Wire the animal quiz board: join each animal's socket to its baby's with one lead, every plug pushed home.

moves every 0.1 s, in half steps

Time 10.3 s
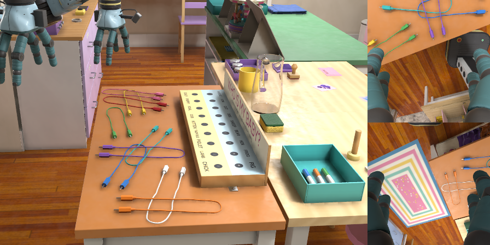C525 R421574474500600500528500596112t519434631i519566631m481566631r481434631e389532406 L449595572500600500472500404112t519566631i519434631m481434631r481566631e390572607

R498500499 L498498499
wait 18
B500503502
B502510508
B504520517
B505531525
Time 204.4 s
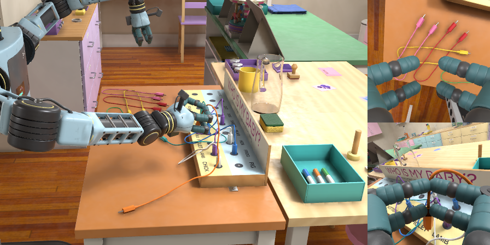C525 R518626543572507569565526429000t519495609i519508610m481508609r481491608e428597453 L463616676516598505529500404019t519518609i519482609m481482609r481518609e380581682

R527506640504544453500
R521508639495556464500
R509516613481562482500
R500534579470562498500
R494568541469548508500
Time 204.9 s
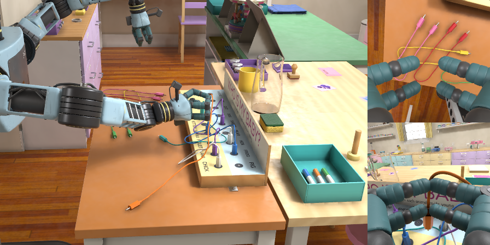C525 R523628567591491540540509409000t519495609i519508610m481508609r481491608e444599482 L463617676516599505529500404019t519518609i519482609m481482609r481518609e380581682

R493598519476532511500
R495586505486518510500
R496552501
hold
hold
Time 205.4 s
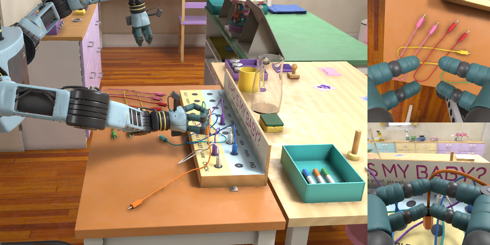C525 R523642569597500526526500403000t519495609i519508610m481508609r481491608e446604492 L463616676516599505529500404019t519518609i519482609m481482609r481518609e380581682

hold
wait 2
R499506498
R501512498
R503518495
R504516493
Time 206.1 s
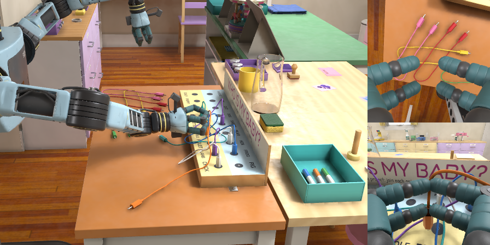C525 R523643569596500526526500404000t519495609i519508610m481508609r481491608e446605492 L463616676516599505529500404019t519518609i519482609m481482609r481518609e380581682

R508510483
R514504474
R519500462
R516498460
R510492475
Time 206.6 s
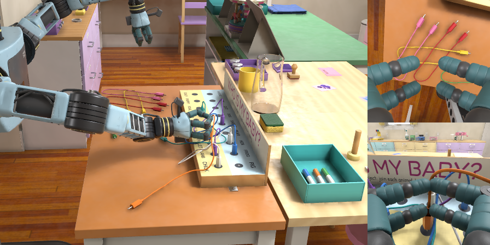C525 R526645565596500526526500404000t519495609i519508610m481508609r481491608e446606489 L463616676516599505529500404019t519518609i519482609m481482609r481518609e380581682

R503488497
R499488513
R496492518
R497496511
hold
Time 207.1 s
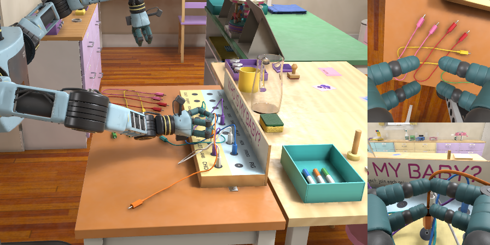C525 R527643565596500526526500404000t519495609i519508610m481508609r481491608e446605490 L463617676516599505529500404019t519518609i519482609m481482609r481518609e380581682

hold
hold
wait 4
R493500498
R491504496
R493506496
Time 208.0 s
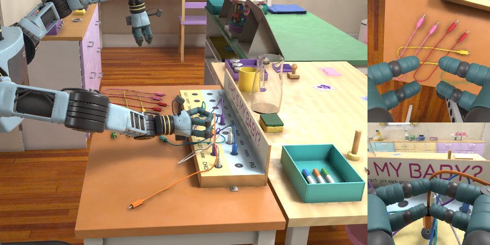C525 R526644566596500526526500404000t519495609i519508610m481508609r481491608e446605490 L463616676516599505529500404019t519518609i519482609m481482609r481518609e380581682

R499508496
R504510499
R504510501
R502510501
R500510500
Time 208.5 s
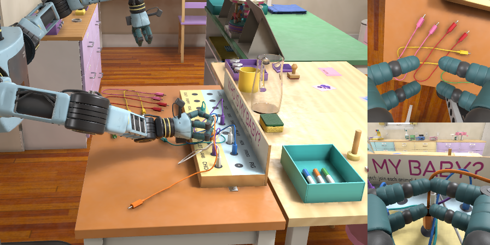C525 R526646566596500526526500404000t519495609i519508610m481508609r481491608e446607491 L463617676516599505529500404019t519518609i519482609m481482609r481518609e380581682

R499510498
R499512498
R498514499
R498518501
R498520499
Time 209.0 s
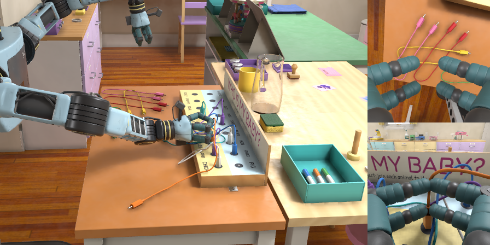C525 R527648566597500526526500403000t519495609i519508610m481508608r481491608e446608492 L463616676516598505529500404019t519518609i519482609m481482609r481518609e380581682

R498520499
R499520498
R499520498i500494496m500497498r500503498
Rm500496497r500504497
Rt500504497i500493495
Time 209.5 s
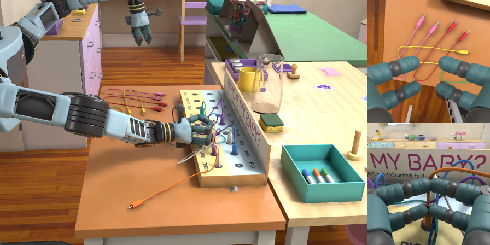C525 R527650566597499526526500403000t519496609i519507610m481507608r481491608e446610493 L463616676517598505529500404019t519518609i519482609m481482609r481518609e380580682

Ri500493494m500495496r500505496
Rt500505497i500492494m500494496r500506496
hold
Rt500505496i500491493m500493495r500507495
R498512499t500506496i500490493
R498502499i500490492m500492494r500508494
R497498497t500504496i500492493m500494495r500506495
